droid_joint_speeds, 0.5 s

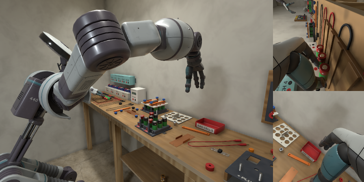R joints 59 118 -21 103 115 -54 2, 583 -637 312, 0 0 -100, 100 0 0, 119, tips 21 -14 152, 30 130 154, 6 130 155. L joints 85 79 -59 77 156 -58 -149, 777 570 47, 81 -24 -54, 19 97 -14, 21, tips 21 -29 153, 22 -87 155, 9 -54 93. Torso joints 343. Base. Camera -193 -966 464, 70 69 -20, 70 -72 -3

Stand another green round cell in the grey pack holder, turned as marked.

[0.00, 0.00, 0.01, 0.00, 0.00, -0.01, 0.00, 0.00, 0.000, 0.000, 0.000, 0.000, 0.000, 0.000, 0.000, 0.000, 0.000, -0.19, -0.04, 0.20, -0.02, -0.05, -0.01, 0.00, 0.86, 0.000, -0.009, 0.000, 0.000, 0.001, 0.000, 0.000, 0.000, 0.000, -0.004, 0.000, 0.000, 0.000]
